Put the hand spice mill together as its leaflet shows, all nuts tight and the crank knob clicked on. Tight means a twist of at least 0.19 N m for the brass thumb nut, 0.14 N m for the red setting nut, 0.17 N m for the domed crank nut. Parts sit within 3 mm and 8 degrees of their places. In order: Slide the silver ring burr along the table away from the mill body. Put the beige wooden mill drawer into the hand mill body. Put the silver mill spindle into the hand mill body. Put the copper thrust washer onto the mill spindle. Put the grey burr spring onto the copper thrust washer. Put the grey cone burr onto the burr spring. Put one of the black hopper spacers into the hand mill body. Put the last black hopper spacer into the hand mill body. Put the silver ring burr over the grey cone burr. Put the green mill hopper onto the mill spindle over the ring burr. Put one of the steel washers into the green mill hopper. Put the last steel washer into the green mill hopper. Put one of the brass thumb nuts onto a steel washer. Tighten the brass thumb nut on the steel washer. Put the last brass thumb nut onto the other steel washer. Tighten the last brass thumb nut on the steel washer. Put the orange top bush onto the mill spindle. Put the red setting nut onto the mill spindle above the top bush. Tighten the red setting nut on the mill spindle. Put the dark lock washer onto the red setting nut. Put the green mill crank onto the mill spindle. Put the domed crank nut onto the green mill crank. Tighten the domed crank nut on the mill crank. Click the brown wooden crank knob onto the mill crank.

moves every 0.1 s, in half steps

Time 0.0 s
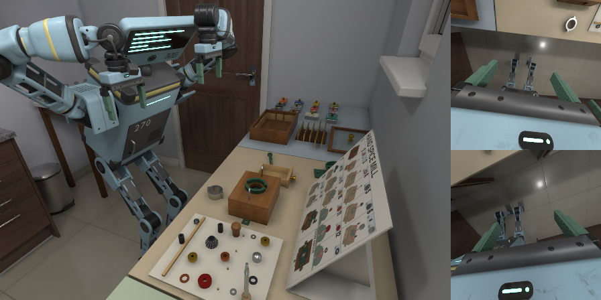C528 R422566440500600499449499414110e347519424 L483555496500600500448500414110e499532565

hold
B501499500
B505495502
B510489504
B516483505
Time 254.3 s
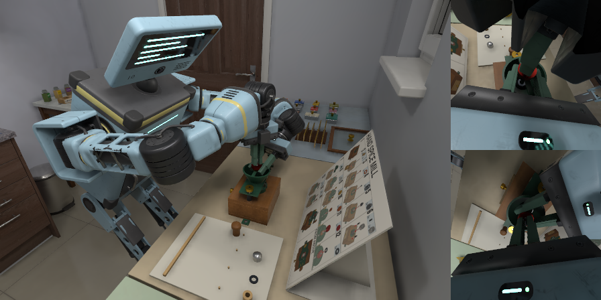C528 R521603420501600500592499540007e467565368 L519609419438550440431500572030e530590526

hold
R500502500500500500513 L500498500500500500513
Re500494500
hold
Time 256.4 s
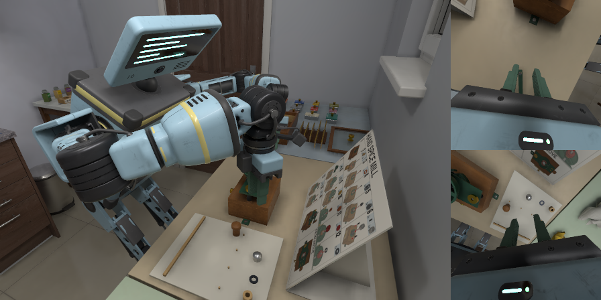C528 R514593363500600500528500404032e443556343 L542621478492596473404500527029e519573565

R488538410498576499500 L518542605546468491500
R492570437498554499500 L513540585538476495500
R498598465499532502500e484538482 L510540552525486497500
R499612486500514500500 L504536521511494499500e501502498
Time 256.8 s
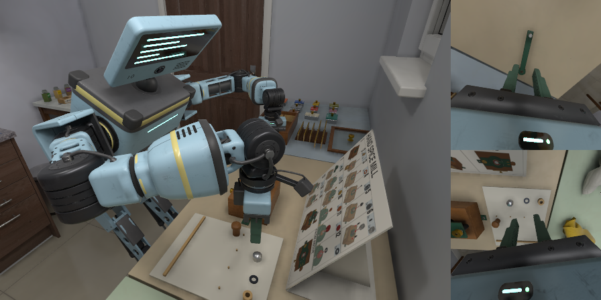C528 R512607349500600500485500401032e437563338 L545630496500600498400500509029e516574569

R500616497 L499522504
R500606500 L500506500
R500580500
R500552500
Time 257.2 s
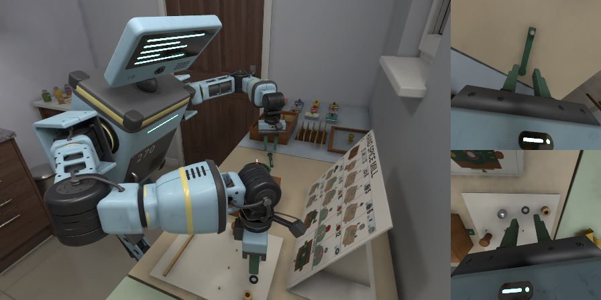C528 R512629348500600500484500401032e437572336 L545633497500600500400500508029e516574569

R502524501
R500508500
hold
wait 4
R499510502
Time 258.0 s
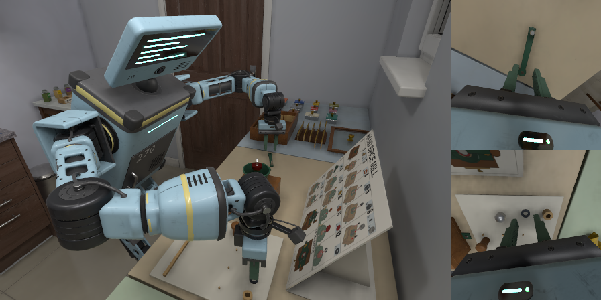C528 R512632348501600500484500401032e437574336 L545632497500600500400500508029e517574569

R500524503
R500538500
R500542500e506510502
R500534500e506508502
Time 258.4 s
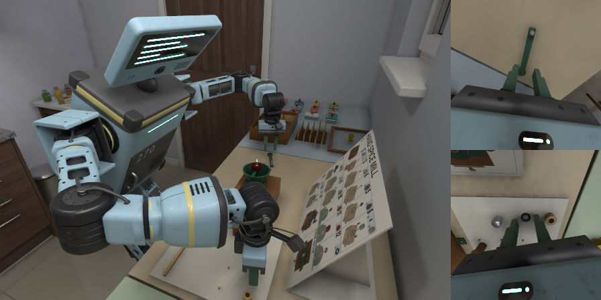C528 R512639348500600500484500401032e437577336 L545632497500600500400500508029e516574569

R502520501
R499512502
hold
hold
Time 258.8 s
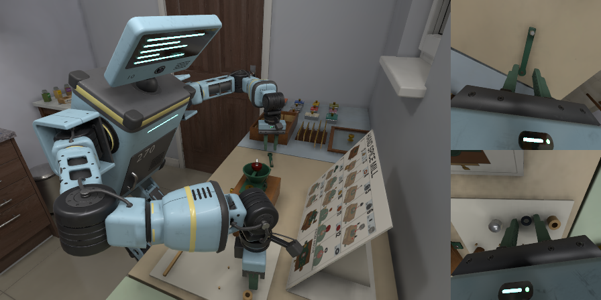C528 R512642349501600500484500401032e437578336 L545633497500600500400500508029e516574569

R500500500500500500479
hold
hold
hold
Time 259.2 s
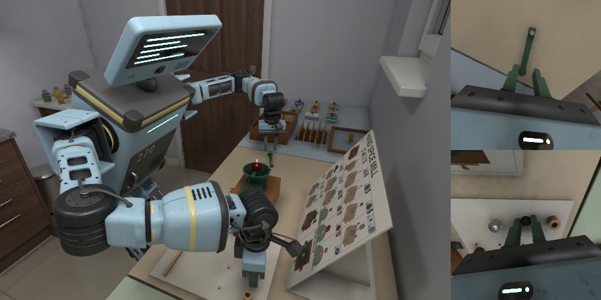C528 R512642349501600500484500401021e437578336 L545632497500600500400500508029e516574569

hold
hold
R500484503
R503468513
R504452542500504500500
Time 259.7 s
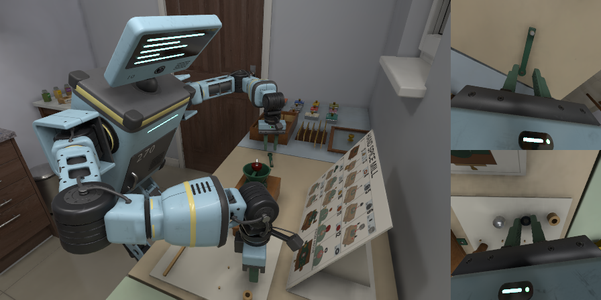C528 R513637351501600500483500401021e437576336 L545632496500600500400500508029e516574569

R508444573500508500500
R512440590499510502500e531468522
R513440595500510503500e534464528
R513440598502510501500e539464531
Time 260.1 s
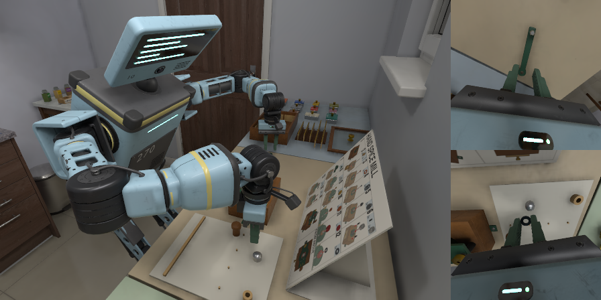C528 R515624370500600500476500403021e443570340 L545632497500600500400500508029e516574569

R513438598501510498500
R510440598500510500500
R512434600500510500500
R512440597500510500500
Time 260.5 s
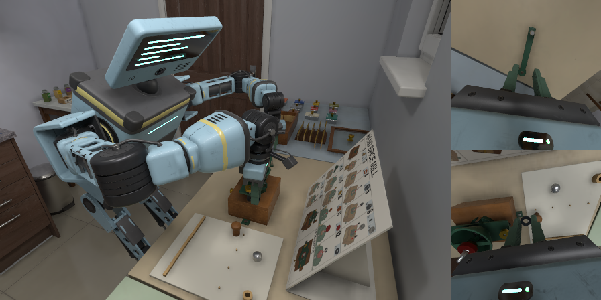C528 R518611391500600499469500405021e452563349 L545632497500600500400500508029e517575569

R513438598500510500500e541460557
R513440598502510501500e539456563
R512440597501510498500
R510450586500510500500
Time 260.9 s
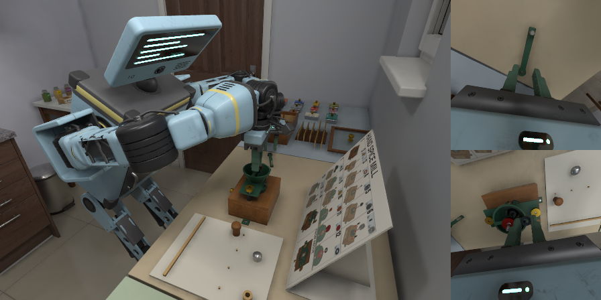C528 R520599412501600500462500408021e460554362 L545633497500600500400500508029e517574569

R509456572500508500500
R506484546
R502506523501502498500
R502510507
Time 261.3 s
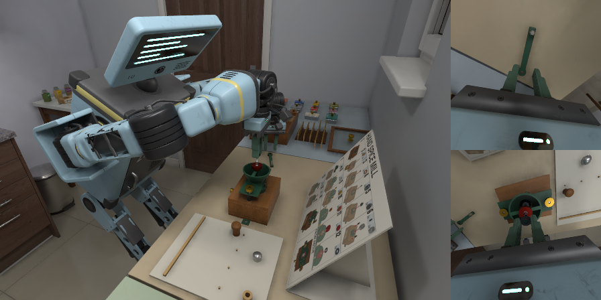C528 R521596420501600500459500409021e464552370 L545633497500600500400500508029e517574569

hold
hold
hold
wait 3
R500510500
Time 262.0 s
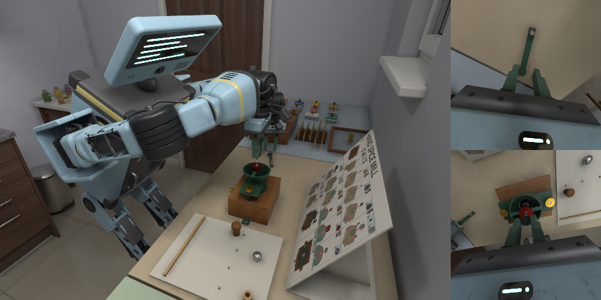C528 R521596420501600500459500409021e465552370 L545632497500600500400500508029e516574569

R499518502499500502500
R500522500
R502522501
R500524500
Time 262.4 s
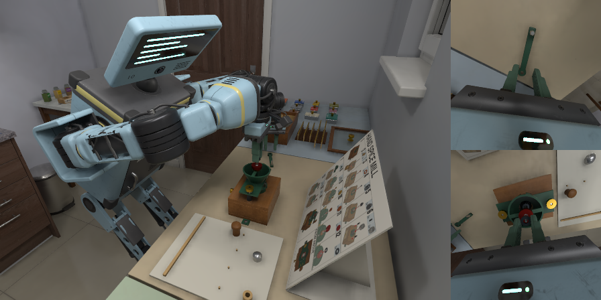C528 R522600420500600499459500409021e465554370 L545632497500600500400500508029e516574569

R499524502
R500518500
R500512500e498498499
R500506500
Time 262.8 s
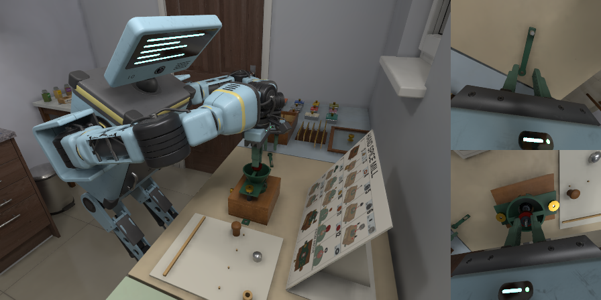C528 R521604421500600499459500409021e465556369 L545633497500600500400500508029e516574569

hold
R500500500
hold
R500500500500500500510
R500500500500500500508
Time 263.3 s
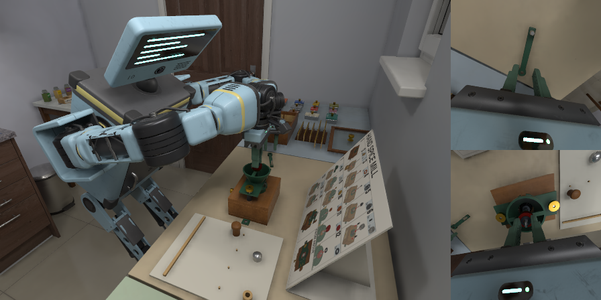C528 R521604421500600499459500409028e465556369 L545632497500600500400500508029e516574569

hold
hold
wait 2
R498482499 L503512503
R497460495 L505526504
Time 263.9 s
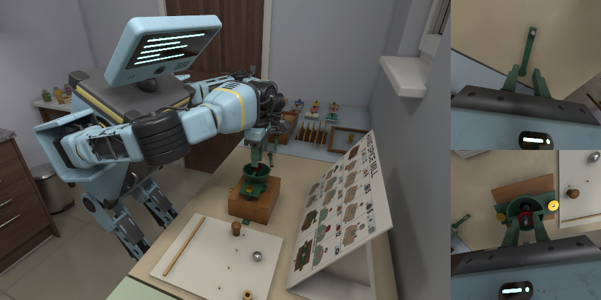C528 R521602420500600499459500409029e465555369 L546634497500600500400500508029e517574569

R486438479500504500500 L505542507500502500500
R473434457500506500500 L503548505
R453452428500510500500 L502540501
R436480407500512500500e433490417 L500524500500500500470
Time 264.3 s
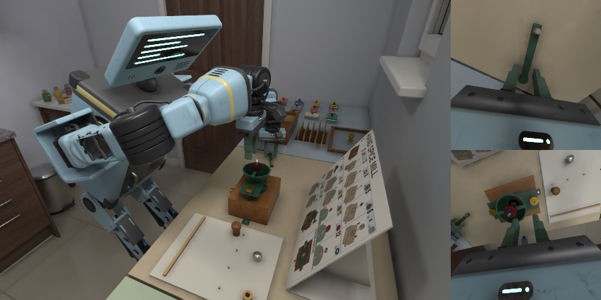C528 R514591409501600499454500411029e459550362 L546643498500600499400500509029e517578569

R431494398500514500500e420496412 L500510500
R431498398502514501500 L500502500
R429500396500516503500
R431502398499514502500
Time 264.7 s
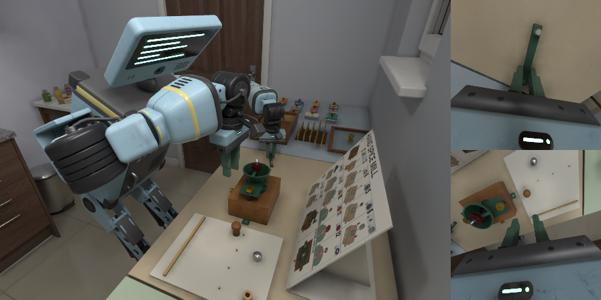C528 R499591387500600500445500417029e441551344 L546643498500600500400500509013e517578569

R434502397500514500500e407514440
R436508401500514500500
R448526424499510502500
R465544451499506502500 L500502500
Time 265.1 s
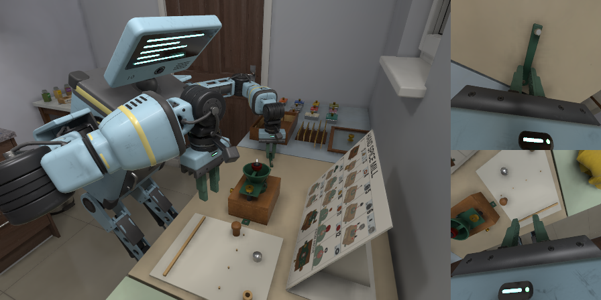C528 R486594369501600500438500422029e423556332 L546643498500600499400500509013e517578569

R485548477
R495542491500502500500
R500526497
hold
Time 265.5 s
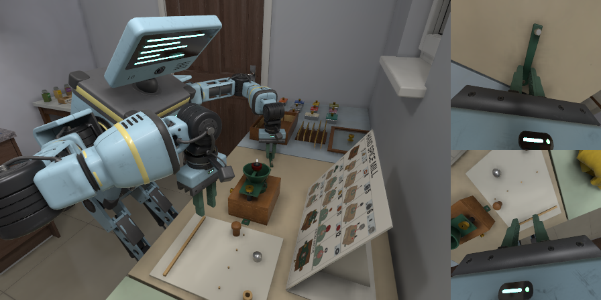C528 R485602367501600500437500422029e419561330 L546643498500600500400500509013e517578569

hold
hold
L500484500
L498464493
L493436474500496500500
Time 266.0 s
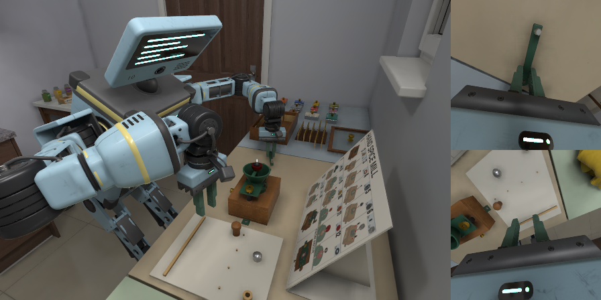C528 R485602367501600500437500422029e419561330 L546640497500600499400500509013e517577569

L486420450500494500500e520462462
L479424424500492500500
L473438406500490500500
L471446399500488500500
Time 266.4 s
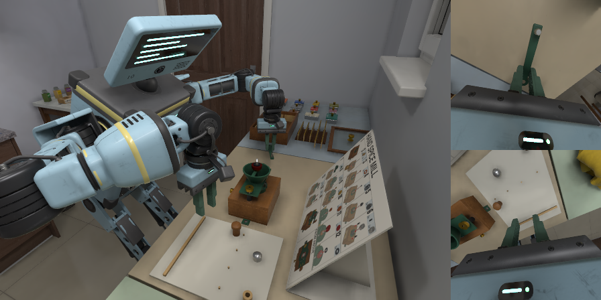C528 R485602367501600500437500422029e419560330 L542625483500600500400500503013e522570558

L471444396500488500500e529466407
L471446396500488500500e523466408
L471448399500488500500e516466407
L471446396497488500500e509464407
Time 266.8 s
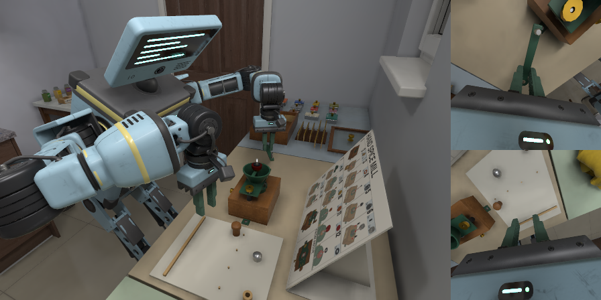C528 R485601367501600500437500422029e419560330 L536613461500600500400500494013e528563537

L469448398499490502500e501462403
L469446398500490500500
L471446399498488499500
L469448398498488499500
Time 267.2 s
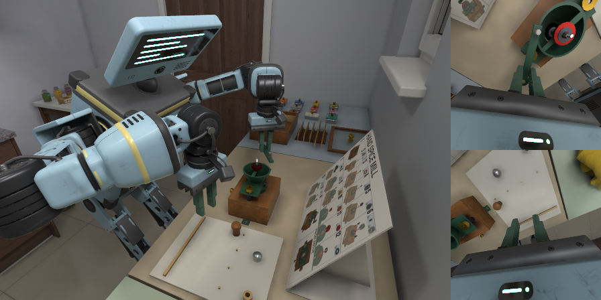C528 R485601367501600500437500422029e419560330 L529602439500600500401500485013e527556516

L471448399500488500500
L473452406500490500500e466472408
L477460420498492499500e465472420
L484478446498494499500
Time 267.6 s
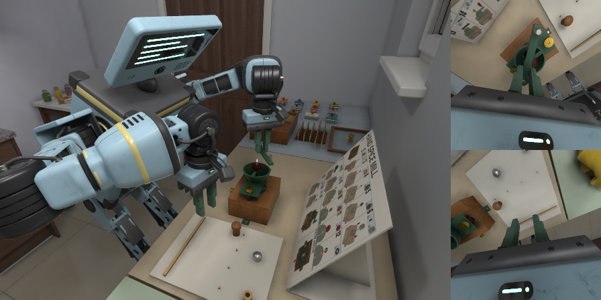C528 R485602367501600500437500422029e419560330 L523592419500600500402500478013e520550495

L491498472
L498506490
hold
hold
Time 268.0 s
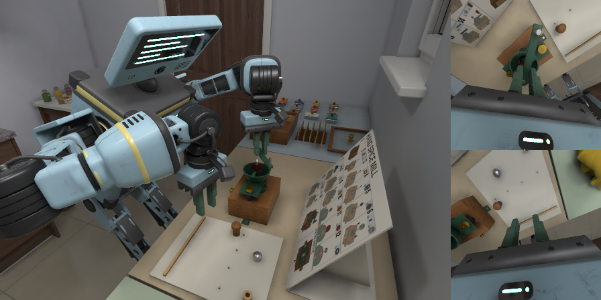C528 R485602367501600500437500422029e419560330 L522592415500600500403500477013e519550492

hold
hold
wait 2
L500512500497498500500
L500524500
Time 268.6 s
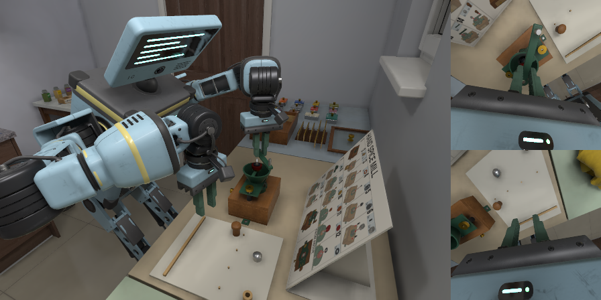C528 R485602367501600500437500422029e419560330 L522594415500600499403500476013e519550492

L500530500497500500500
L500530500
L500526500
L500520500
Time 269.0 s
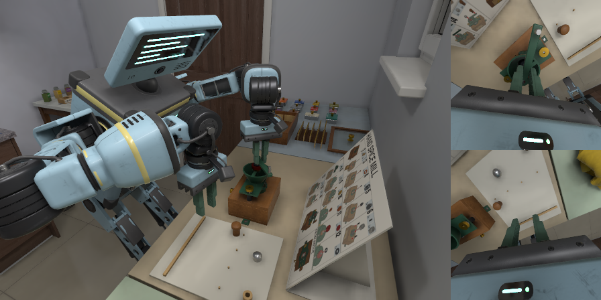C528 R485602367501600500437500422029e419560330 L522600415500600498403500476013e521554493

L500512500
hold
hold
hold
L500504500498502499500
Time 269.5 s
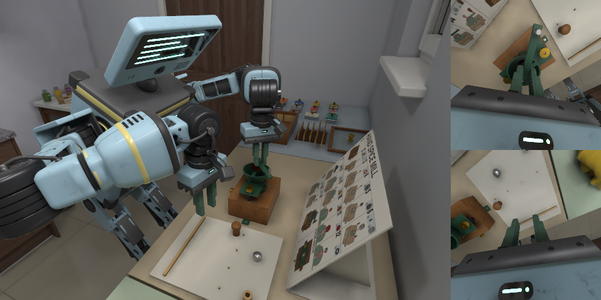C528 R485602367501600500437500422029e419560330 L522601415500600498403500476013e521555493

L498510499498506499500
L496510499500520500500
L493504499500534500500
L492504501500544500500e502504501
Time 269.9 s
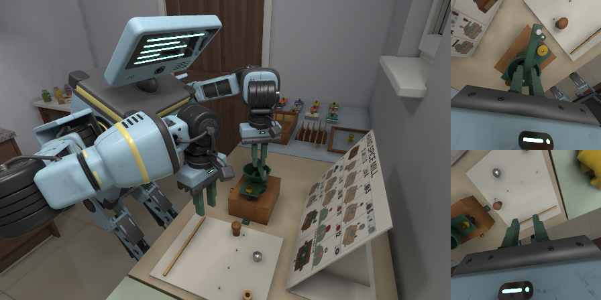C528 R485602367501600500437500422029e419560330 L521602415500600498400500494013e522556493

L490504502500548500500
L490504502500550500500
L490502500500550500500
L489500501500550500500e500500500
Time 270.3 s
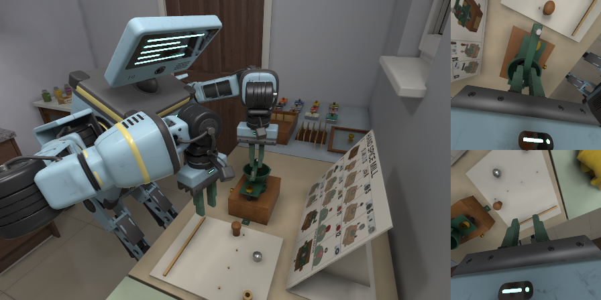C528 R485602367501600500437500422029e419561330 L519602415499600498405500530013e522557493

L490500502500548500500
L492500504500548500500
L491502505500546500500
L493504505500540500500
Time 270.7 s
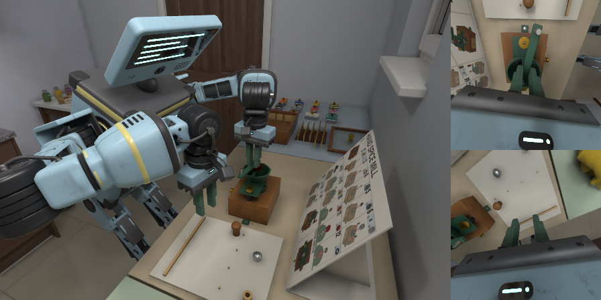C528 R485601367501600500437500422029e419560330 L517602416499600498421500561013e522558494

L495504503500530500500
L499504502500508500500
L503504497499486502500
L507504495499468502500e499494502
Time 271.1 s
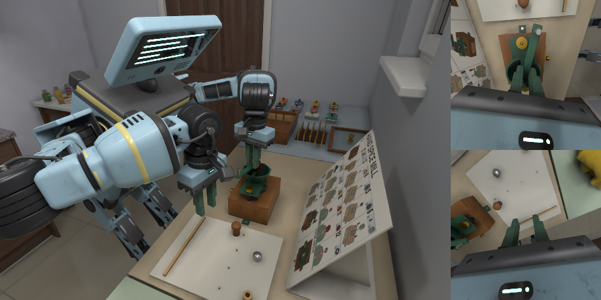C528 R485602367501600500437500422029e419561330 L517603416498600498421500562013e523559494

L507502495500460500500
L505500497500464500500
L504500498500472500500
L504500498
